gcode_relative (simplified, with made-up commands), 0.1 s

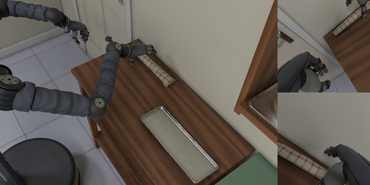R 728 -220 888, 33 -6 -94, 93 -16 34, 96, tips 26 -15 122, 21 107 123, 4 109 125, -13 113 120, -30 106 101. L 568 77 915, 0 0 -100, -98 18 0, 18, tips 15 -30 125, 21 -64 126, 4 -64 126, -12 -64 122, -27 -66 109. Base. Camera -47 -1044 1955, 43 48 -76, 73 -69 -2

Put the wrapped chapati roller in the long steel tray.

T1 M100 (thumb) -5.9 0.1 0.2
T2 G91 G1 X0.0 Y0.0 Z0.0 A0.0 B0.0 C0.0 S18.6
